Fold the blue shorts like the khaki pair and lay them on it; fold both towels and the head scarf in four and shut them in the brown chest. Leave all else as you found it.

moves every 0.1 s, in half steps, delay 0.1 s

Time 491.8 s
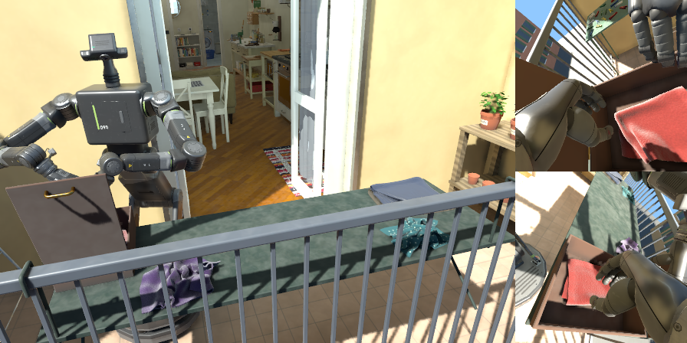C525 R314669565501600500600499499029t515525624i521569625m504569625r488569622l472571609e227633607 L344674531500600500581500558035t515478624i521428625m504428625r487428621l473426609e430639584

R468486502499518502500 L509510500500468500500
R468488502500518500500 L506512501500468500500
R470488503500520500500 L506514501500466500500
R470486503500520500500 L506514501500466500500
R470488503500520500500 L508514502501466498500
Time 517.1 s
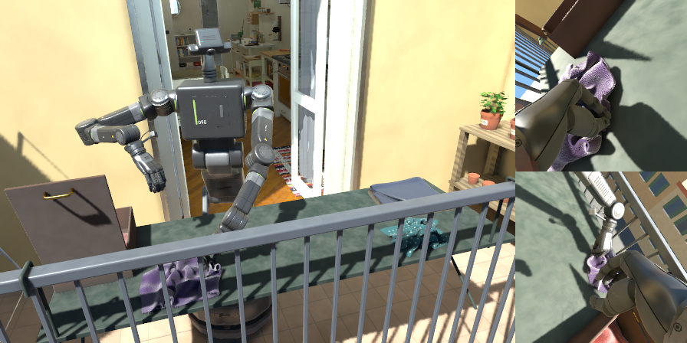C525 R395660566500600500578500438029t515525624i521569625m504569625r488569622l472571609e316622628 L445719520499600500600501497000t515461624i522455624m503447626r488453622l473451609e496643583

hold
hold
L508488506501498498500
L511468510501496498500
L521444517501492498500
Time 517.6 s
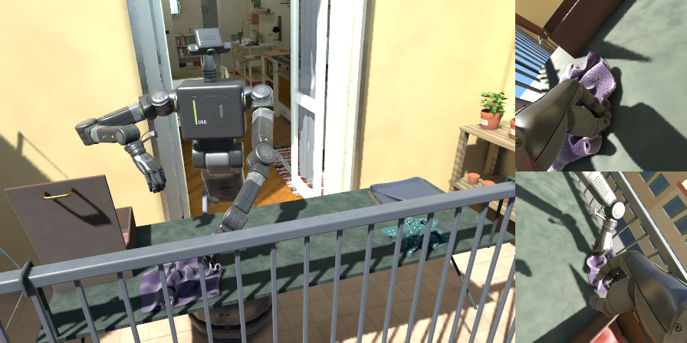C525 R395660566500600500578500438029t515525624i521569625m504569625r488569622l472571609e316622628 L446717521500600500600500498000t515461624i522455624m503447626r488453622l473451609e501645583

L528426525501488498500
L539424538502486501500
L547430544502486501500
L546450543502488501500
L537466534500492500500
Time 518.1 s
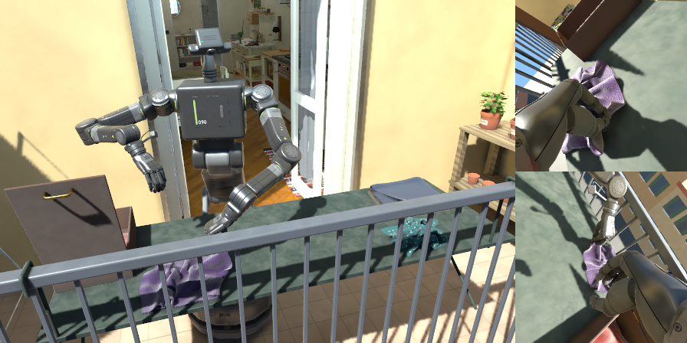C525 R395660566500600500578500438029t515525624i521569625m504569625r488569622l472571609e316622628 L455701529501600500600499509000t514461624i522455624m503447627r488453622l473451609e526646589

L521482521
L509492509
L501498503502500501500
hold
hold
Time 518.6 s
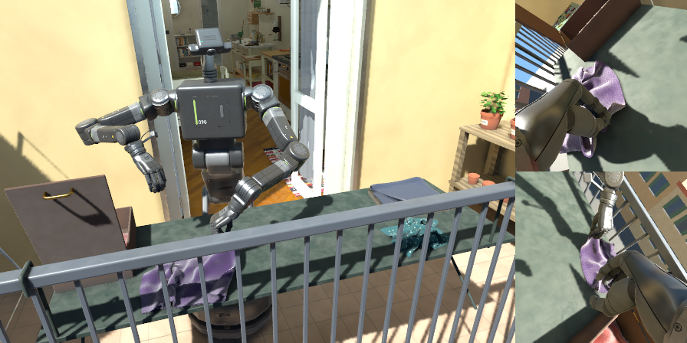C525 R395660566500600500578500438029t515525624i521569625m504569625r488569622l472571609e316622628 L458699531501600501599499511000t514460624i522455624m503446627r488453622l473451609e530646591

hold
L503496504
L513494511500498500500
L526490520500494500500e538494514
L545488531500488500500
L557484542499486502500
